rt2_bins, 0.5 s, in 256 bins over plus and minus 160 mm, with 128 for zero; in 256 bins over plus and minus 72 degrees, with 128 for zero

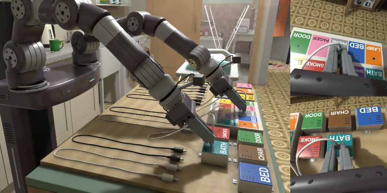R 669 -237 77, 70 9 -70, 13 -99 1, 12. L 758 39 76, 71 0 -70, 0 -100 0, 12. Base. Camera 701 -860 390, -30 90 -32, 95 32 0

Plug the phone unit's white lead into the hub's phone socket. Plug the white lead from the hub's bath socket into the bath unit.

0 128 129 114 128 130 128 255 127 128 115 128 129 128 255 128 128 128
